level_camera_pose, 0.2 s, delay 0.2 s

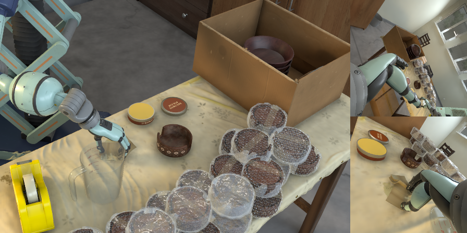R -103 1043 1017, 0 100 0, 100 0 2, 40, tips 17 20 125, 21 75 126, 4 75 125, -13 76 122. L -65 698 1681, -2 12 -99, -92 -39 -3, 96, tips 15 12 123, 21 -106 124, 4 -106 125, -13 -107 122. Camera 1061, 6 66 75, 100 -9 0
R474761504500600500600500502040t500500500i500500500m500500500r500500500 L484674670498512401408461497096t500500500i500500500m500500500r500500500

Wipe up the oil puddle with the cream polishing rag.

R474757504500600500598500478041t499499500r500501501
